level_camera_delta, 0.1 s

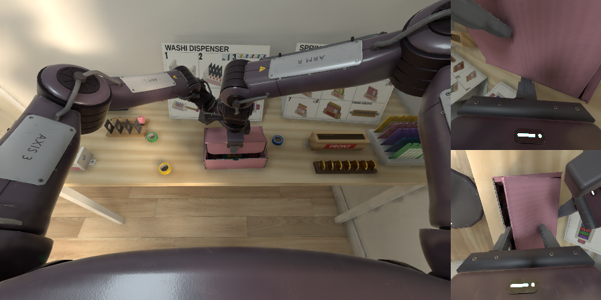R 26 520 385, -1 98 22, -3 -22 98, 59. L 16 574 499, 58 82 -5, -82 57 -7, 0. Base. Head 0 56. Camera 639, 0 83 56, 100 0 0

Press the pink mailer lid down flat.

R500510497510500500499 L501502497499501500500 B500500500 E501500
